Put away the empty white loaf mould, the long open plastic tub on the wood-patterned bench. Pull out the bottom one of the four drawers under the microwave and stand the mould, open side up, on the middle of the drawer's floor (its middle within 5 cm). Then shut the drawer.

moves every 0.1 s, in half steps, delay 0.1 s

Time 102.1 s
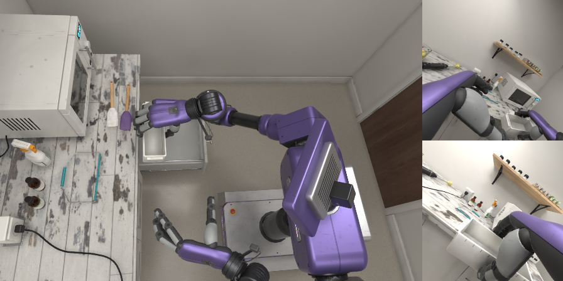C567 R469820388460592497409460489099t526510718i537636719m507636720r478638712l452644691e554869442 L507774291473532591596505527168t526518716i537318718m507317719r478316713l451319680e549844159

R546558578
R540566576503504492500
R534572573
R529578568503504492500
R524584562503504492500
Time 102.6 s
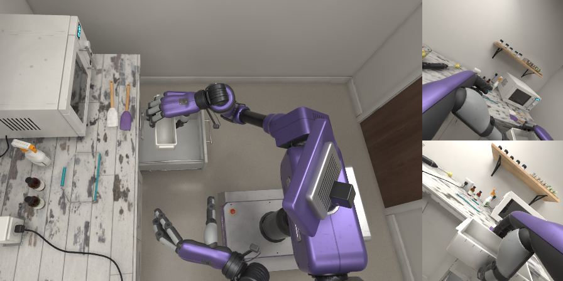C567 R479836406462592497408462489099t526510718i537636719m507636720r478638712l452644691e579884455 L507774291473532591596505527168t526518716i537318718m507317719r478316713l451319680e549844159

R517588559
R514592556503504494500
R510594553503504494500e581542491
R507594548503502494500e573538484
R504596546502502495500
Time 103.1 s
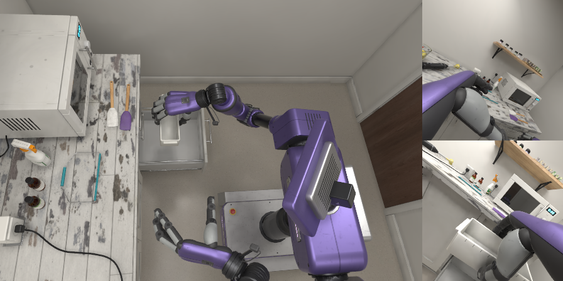C567 R483863423466594498407466490099t526510718i537636719m507636720r478638712l452644691e607898456 L507774291473532591596505527168t526518716i537318718m507317719r478316713l451319680e549844159

R501596545502502495500
R500596543
R496596540503504496500
R496598540503504496500e541522474
R493598538501502497500
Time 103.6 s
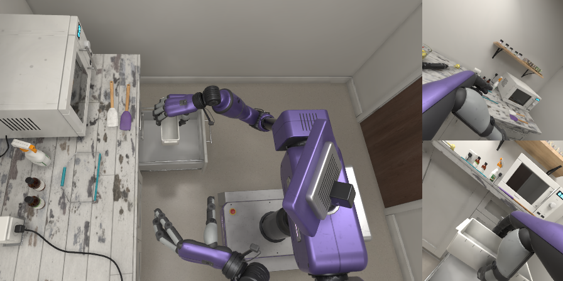C567 R482888434469595498405469490099t526510718i537636719m507636720r478638712l452644691e627906452 L507774291473532591596505527168t526518716i537318718m507317719r478316713l451319680e549844159

R492598536501502497500
R490598537
R489598535502502499500
R489598535e511512478
R487594536502502499500e502512478
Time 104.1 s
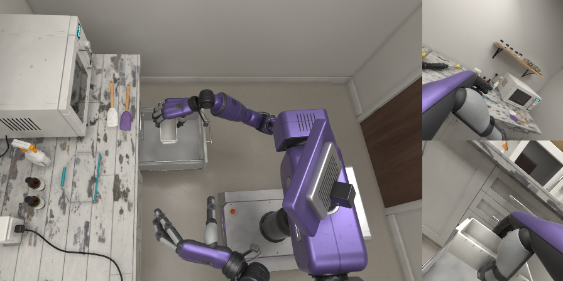C567 R479919445473596497404473491099t526510718i537636719m507636720r478638712l452644691e638909448 L507774291472532591596505528168t526518716i537318718m507317719r478316713l451319680e549844159

R488586533e498510483
R490572528e493506488
R493552522503502501500e492506489
R496532514
R497514508
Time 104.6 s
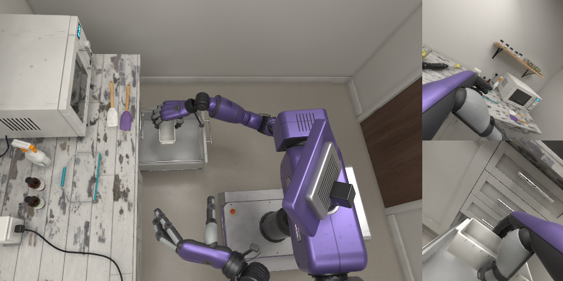C567 R476940453475597497404475491099t526510718i537636719m507636720r478638712l452644691e641910446 L507774291472532591596505528168t526518716i537318718m507317719r478316713l451319680e549844159

hold
R500494500501500502500
R501492497
R502494499
R502500499
R500510500
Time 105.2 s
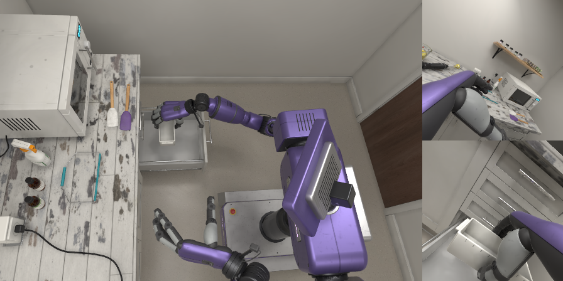C567 R475941454474597498404474491099t526510718i537636719m507636720r478638712l452644691e642911445 L507774291473532591596505527168t526518716i537318718m507317719r478316713l451319680e549844159

R499530498
R496552497t500525499m501491498r500498500l500499500
R495574498
R492592497e484516470
R492602497e481516465
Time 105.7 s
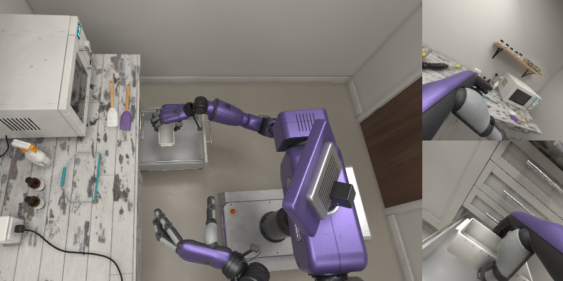C567 R474953453475597498404475490099t526510718i537636719m507636720r478638713l452643691e642912443 L507774291472532591596505528168t526518716i537318718m507317719r478316713l451319680e549844159

R493604495501502502500
R493598499
R495598498
R496596500
R497592499e471510479
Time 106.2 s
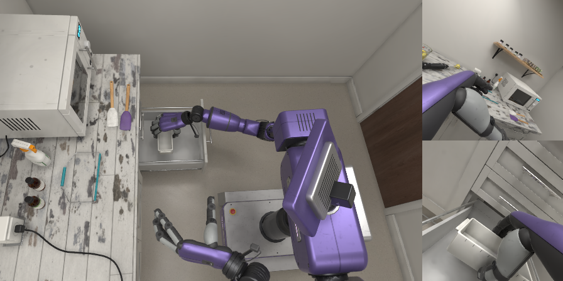C567 R471982453475597497404475490099t526510718i537636719m507636720r478638713l452643691e640914438 L507774291472532591596505528168t526518716i537318718m507317719r478316713l451319680e549844159

R498582501e468508478
R500572500e468506483
R500556500
R502540499
R500526500
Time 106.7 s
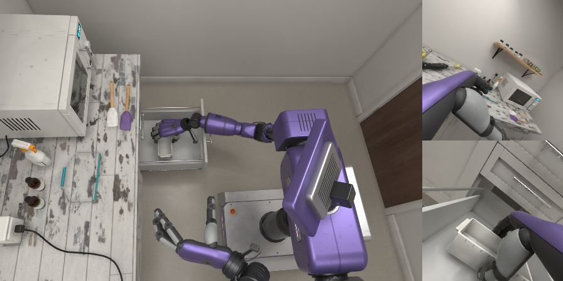C567 R470999453475597497404474491099t526510718i537636719m507636720r478638713l452643691e635915435 L507774291472532591596505528168t526518716i537318718m507317719r478316713l451319680e549844159

R501516502
R501508502
R500504500
hold
hold
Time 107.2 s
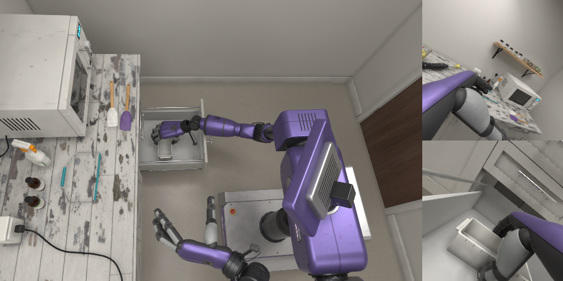C567 R470999453474596498404474491099t526510718i537636719m507636720r478638713l452643691e634915435 L507774291473532591596505527168t526518716i537318718m507317719r478316713l451319680e549844159

R502500499t500519500i499492499m500494499r500498500
Rt500506500i500497500m500498500r500499500
R502498499t500499500i500501500m500501500r500501500l500501500
Rt500498500i500502500m500502500r500503500l500503500
R503490501t500497500i500503500m500503500r500504500l500504500
R503478501t500496500i500504500m500504500r500505500l500505500
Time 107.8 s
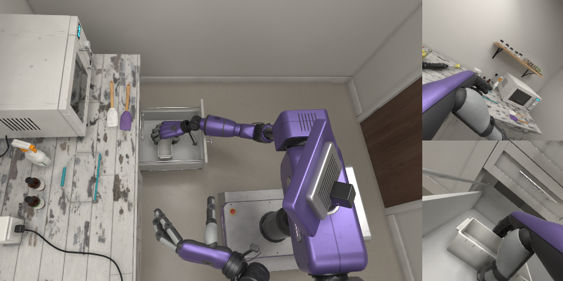C567 R470999453474597498404474491104t526507718i537638719m507638720r478640713l452645691e634915435 L507774291473532591596505527168t526518716i537318718m507317719r478316713l451319680e549844159

R503460501t500491500i500520500m500519500r500517500l501510500
R504444500t500493500m500519500r500517500l501510499
R507430501t500499500
R512420501t500505500i500495500m500493500r500494500l500495500e507498505
R519412506497498504500t500512500i500489500m500488500r500488500l498492499e515496512
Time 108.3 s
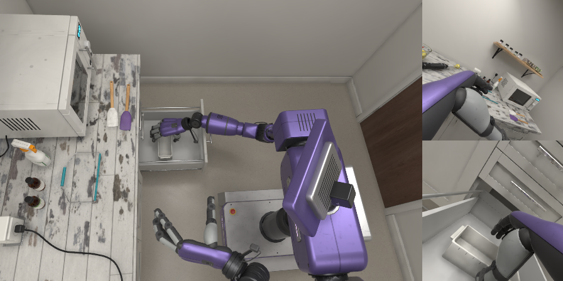C567 R471999453474596499404474491132t526499718i537658720m507658720r478658713l453654692e638915435 L507774291473532591596505527168t526518716i537318718m507317719r478316713l451319680e549844159

R529410507497496506500t500512500i500489500m500488500r500488500e527492522
R541412513497496506500t500512500i500489500m500487500r500488500l499497498e539486531
R549414515497494508500t500511500i500488500m500487500r500488500l500492499e548482536
R557414518496494509500t500511500i500488500m500487499r500488500l500488500e554478537
R560416516494494510500t500511500i500488500m500487499r500488500l500488500e557474535
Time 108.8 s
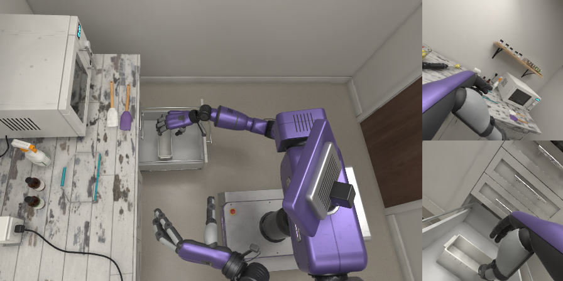C567 R479975456467595498406467489095t527517718i537640720m507637720r478639713l452643691e653913440 L507774291473532591596505527168t526518716i537318718m507317719r478316713l451319680e549844159

R564418514494494510500t500511500i500488500m500494500r500489500l500490500e560472532
R568420514494494510500t500511500i500494500m500495500r500495500l500495500e562472528
R575426513495496507500t500511500i500495500m500497500r500496500l500496500
R579432513495496507500t499500500i500498500m500499500r500498500
R584440510495496507500t500504499i500494499m500497499l500499500
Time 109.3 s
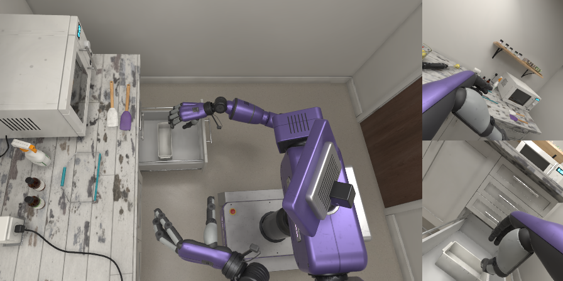C567 R499950460456590494411456487061t527536718i536624720m507624719r478624713l452627691e675906446 L507774291473532591596505527168t526518716i537318718m507317719r478316713l451319680e549844159

R590448507495498507500t500504500i500499500m500499500e576468498
R597460503495498507500e577470484
R598472502495498507500t500502500i500501500
R600486501494500506500t500509498i500496499m500497499
R601498499495500503500t499502500i500501500m500499500
